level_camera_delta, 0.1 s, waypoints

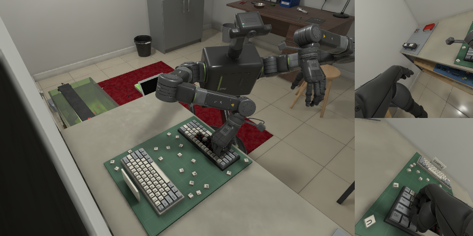R 177 724 607, 1 100 -1, -81 0 -58, 0, tips 17 38 106, 19 52 107, 6 43 74, -10 40 66, -22 39 59. L 481 510 725, 0 100 0, -13 0 99, 96, tips 15 12 123, 21 -106 124, 4 -106 125, -13 -107 122, -28 -104 102. Base. Camera 754, -1 65 76, 100 2 0

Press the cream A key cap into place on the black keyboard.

R501508501500500500500t500505501i500500501m500500500r500501499l500500500 L500500499500500500500 B500500500
